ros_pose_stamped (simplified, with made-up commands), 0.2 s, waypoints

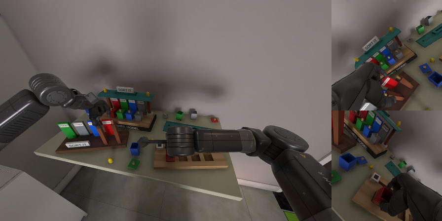R 412 -8 74, 0 0 -100, 100 4 0, 21, tips 15 22 124, 15 70 126, 6 45 63, -10 42 56, -22 42 50. L 494 296 172, 0 0 -100, -99 16 0, 40, tips 15 -10 124, 15 -85 125, 7 -44 74, -10 -40 66, -22 -39 59. Base. Camera 121 4 498, 81 2 -58, 3 -100 0
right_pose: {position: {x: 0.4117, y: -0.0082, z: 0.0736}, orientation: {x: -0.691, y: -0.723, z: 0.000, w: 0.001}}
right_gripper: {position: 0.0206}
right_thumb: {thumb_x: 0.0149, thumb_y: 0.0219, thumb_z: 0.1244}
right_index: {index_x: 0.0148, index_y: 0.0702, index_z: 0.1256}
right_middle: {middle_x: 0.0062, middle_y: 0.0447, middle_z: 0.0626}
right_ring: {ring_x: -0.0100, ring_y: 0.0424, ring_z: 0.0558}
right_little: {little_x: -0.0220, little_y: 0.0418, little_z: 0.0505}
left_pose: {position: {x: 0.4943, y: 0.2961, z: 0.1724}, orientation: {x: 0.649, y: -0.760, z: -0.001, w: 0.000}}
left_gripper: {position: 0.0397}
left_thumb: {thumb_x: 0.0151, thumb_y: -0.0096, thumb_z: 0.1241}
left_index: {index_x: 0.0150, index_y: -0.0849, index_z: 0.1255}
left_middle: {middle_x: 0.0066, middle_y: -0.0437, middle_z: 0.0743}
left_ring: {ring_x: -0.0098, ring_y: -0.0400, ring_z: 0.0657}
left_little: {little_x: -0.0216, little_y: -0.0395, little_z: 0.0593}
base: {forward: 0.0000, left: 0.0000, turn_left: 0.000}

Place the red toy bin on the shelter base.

right_pose: {position: {x: 0.4129, y: -0.0076, z: 0.0721}, orientation: {x: -0.690, y: -0.724, z: -0.004, w: 0.000}}
right_gripper: {position: 0.0051}
right_thumb: {thumb_x: 0.0160, thumb_y: 0.0337, thumb_z: 0.1223}
right_index: {index_x: 0.0163, index_y: 0.0586, index_z: 0.1233}
right_middle: {middle_x: 0.0062, middle_y: 0.0447, middle_z: 0.0625}
right_ring: {ring_x: -0.0105, ring_y: 0.0419, ring_z: 0.0565}
right_little: {little_x: -0.0216, little_y: 0.0418, little_z: 0.0503}
left_pose: {position: {x: 0.4946, y: 0.2963, z: 0.1721}, orientation: {x: 0.649, y: -0.760, z: -0.001, w: 0.000}}
left_thumb: {thumb_x: 0.0153, thumb_y: -0.0093, thumb_z: 0.1241}
left_index: {index_x: 0.0150, index_y: -0.0839, index_z: 0.1248}
left_middle: {middle_x: 0.0067, middle_y: -0.0437, middle_z: 0.0736}
left_ring: {ring_x: -0.0099, ring_y: -0.0402, ring_z: 0.0655}
left_little: {little_x: -0.0213, little_y: -0.0393, little_z: 0.0587}
base: {forward: 0.0000, left: 0.0001, turn_left: 0.000}
